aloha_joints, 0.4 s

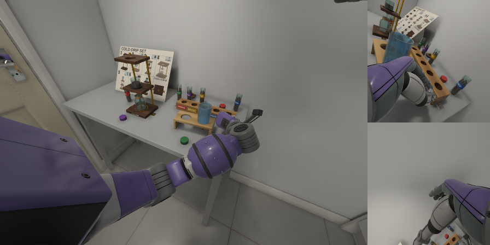R joints 131 21 -58 135 -150 94 -30, 443 92 484, 44 89 -13, 89 -43 15, 96, tips 15 -12 123, 21 106 124, 4 106 125, -13 107 122. L joints 66 12 -29 89 -36 -83 135, 694 224 79, 88 2 -47, 2 -100 0, 1, tips 15 -33 124, 17 -55 126, 6 -44 69, -10 -40 61. Torso joints 317. Base. Camera 180 57 450, 58 52 -63, 66 -75 0
[1.154, 0.211, -0.507, 1.549, -0.633, -1.446, 2.364, 0.01, 0.015, -0.033, 0.124, 0.017, -0.055, 0.126, 0.006, -0.044, 0.069, -0.010, -0.040, 0.061, 2.288, 0.371, -1.018, 2.356, -2.613, 1.641, -0.516, 1.00, 0.015, -0.012, 0.123, 0.021, 0.106, 0.124, 0.004, 0.106, 0.125, -0.013, 0.107, 0.122, 0.317, 0.000, 0.000, 0.000]

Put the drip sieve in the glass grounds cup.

[1.219, 0.247, -0.458, 1.828, -0.569, -1.686, 2.143, 0.00, 0.016, -0.045, 0.120, 0.018, -0.043, 0.122, 0.006, -0.044, 0.065, -0.010, -0.041, 0.058, 2.286, 0.371, -1.020, 2.357, -2.615, 1.641, -0.515, 1.00, 0.015, -0.012, 0.123, 0.021, 0.106, 0.124, 0.004, 0.106, 0.125, -0.013, 0.107, 0.122, 0.318, 0.000, 0.000, 0.000]
